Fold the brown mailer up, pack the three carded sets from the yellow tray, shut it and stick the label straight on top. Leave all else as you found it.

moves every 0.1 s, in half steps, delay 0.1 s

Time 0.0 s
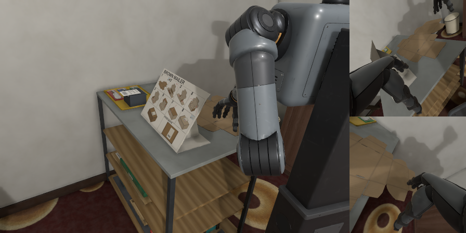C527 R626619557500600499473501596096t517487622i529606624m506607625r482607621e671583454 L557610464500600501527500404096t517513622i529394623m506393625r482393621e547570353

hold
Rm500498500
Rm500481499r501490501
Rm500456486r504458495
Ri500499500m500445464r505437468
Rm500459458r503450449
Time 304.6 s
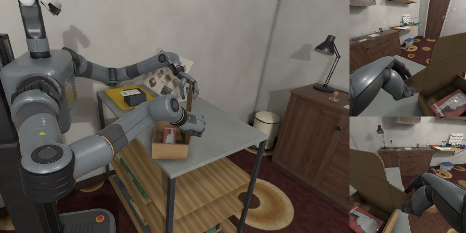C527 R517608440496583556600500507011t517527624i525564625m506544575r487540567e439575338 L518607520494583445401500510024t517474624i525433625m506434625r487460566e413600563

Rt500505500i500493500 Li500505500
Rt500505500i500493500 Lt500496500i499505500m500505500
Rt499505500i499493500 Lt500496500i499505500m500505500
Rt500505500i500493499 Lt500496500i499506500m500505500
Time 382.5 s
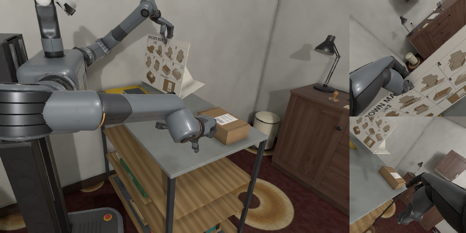C527 R526604420523591535550458576053t517499624i528594625m506544575r487540567e435543338 L488552585503600503415504448000t517462624i524447625m506447625r487443620e396563584

L506498413497502503500e501468498
L506496413496502501500e512470497
L506498413496502501500e522478496
L507498410497502503500e526476495
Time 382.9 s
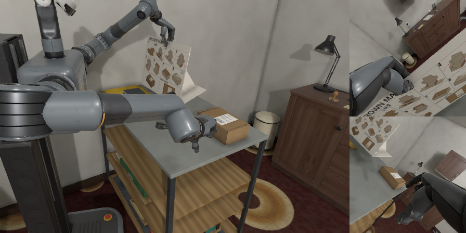C527 R526604420523591535550458576053t517499624i528594625m506544575r487540567e435542338 L489552566501600501414501449000t517463624i524447625m506448625r487443620e399557583

L507500410497502503500e527472492
L508496412497502503500e532466489
L506498413497502503500e532468489
L507504415e532474489
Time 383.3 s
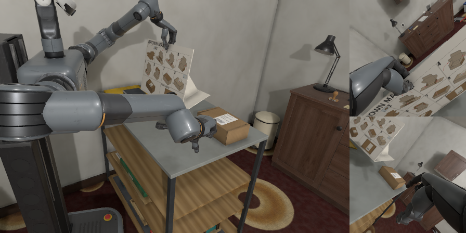C527 R526604420523591535550458576053t517499624i528594625m506544575r487540567e434542338 L491552546498600500413498450000t517463624i524447624m506448625r487443620e405550581

L507510417497502503500e538480487
L506516427e530480487
L506524440e524486489
L504528451498500501500e526498490
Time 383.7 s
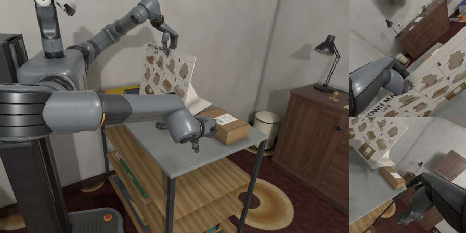C527 R526604420523591535550458576053t517499624i528594625m506544575r487540567e434543338 L492557530497600499413496451000t517463624i524447624m506448625r487443620e413546578

L504532455497500503500
L504536457
L507536458
L507536458499500502500
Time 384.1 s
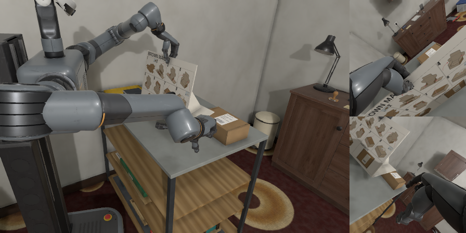C527 R526604420523591535550458576053t517499624i528594625m506544575r487540567e435542338 L493565520495600497413494450000t517462624i524447624m506448625r487443620e419548576

L503534460
L501520475
hold
hold
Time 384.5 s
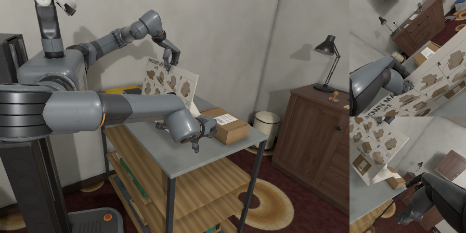C527 R526604420523591536550458576053t517499624i528594625m506544575r487540567e434542338 L494570515494600497413493451000t517463624i524447624m506448625r487443620e423550574

L499498502
hold
hold
L500518500500504500500
